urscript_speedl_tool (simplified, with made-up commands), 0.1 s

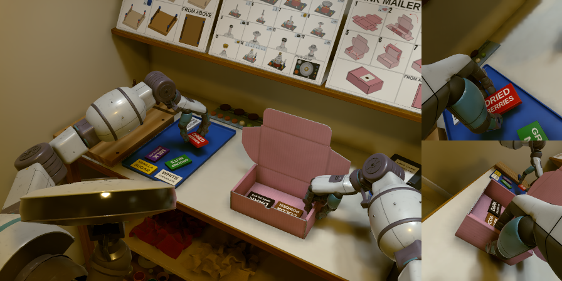R 316 984 1034, -13 99 8, -84 -15 52, 0, tips 21 51 153, 24 76 154, 9 56 78. L -58 960 1413, 0 100 0, -81 0 -58, 43, tips 21 -25 153, 30 -88 154, 6 -89 155. Base. Camera 1852, 0 57 82, 100 0 0

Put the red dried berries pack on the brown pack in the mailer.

right: speedl(in_tool([0.000, 0.000, 0.000, 0.00, 0.00, 0.00]), a=5)
right: rq_move(254)
right: set_thumb([0.000, 0.000, 0.000])
right: set_index([0.000, 0.000, 0.000])
right: set_middle([0.000, 0.000, 0.000])
left: speedl(in_tool([0.213, 0.075, -0.065, 0.01, 0.00, -0.26]), a=5)
left: rq_move(193)
left: set_thumb([0.000, 0.000, 0.000])
left: set_index([0.000, 0.000, 0.000])
left: set_middle([0.000, 0.000, 0.000])
set_base([0.000, 0.000, 0.00])
